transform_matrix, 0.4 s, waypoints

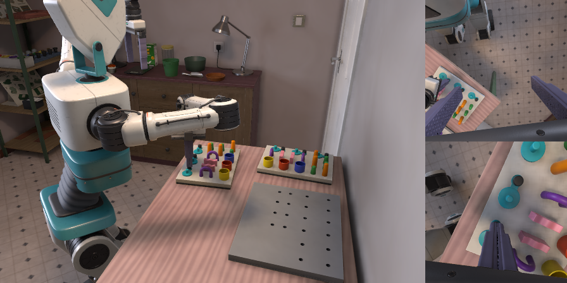R 379 -64 853, 0 0 -100, 88 -48 0, 0. L 309 209 1214, 0 0 -100, 0 100 0, 128. Camera -212 -1112 1555, 50 74 -45, 83 -56 0
right matrix: 0.483 0.876 -0.002 0.379 0.876 -0.483 -0.001 -0.064 -0.002 -0.001 -1.000 0.853; gripper: 0.000
left matrix: -1.000 -0.001 0.000 0.309 -0.001 1.000 -0.003 0.209 0.000 -0.003 -1.000 1.214; gripper: 0.128

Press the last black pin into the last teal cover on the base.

right matrix: 0.483 0.876 -0.002 0.378 0.876 -0.483 -0.001 -0.064 -0.002 -0.001 -1.000 0.871; gripper: 0.005
left matrix: -1.000 -0.002 0.000 0.309 -0.002 1.000 -0.003 0.209 0.000 -0.003 -1.000 1.214
